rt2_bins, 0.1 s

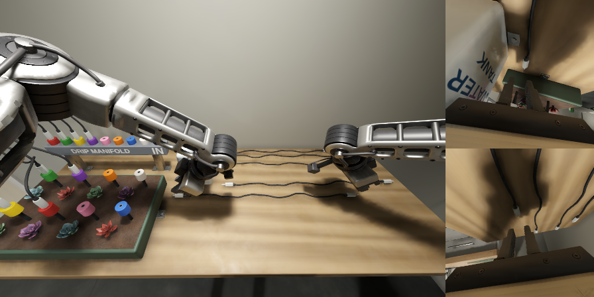R 407 -403 65, 1 -64 -77, 100 3 0, 20. L 401 132 66, 18 63 -76, -98 11 -14, 24. Base. Head 0 40. Camera 125 0 437, 77 0 -64, 0 -100 0

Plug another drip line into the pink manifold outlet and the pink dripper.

0 128 128 125 128 128 127 208 128 128 125 128 128 129 199 128 128 128 128 128
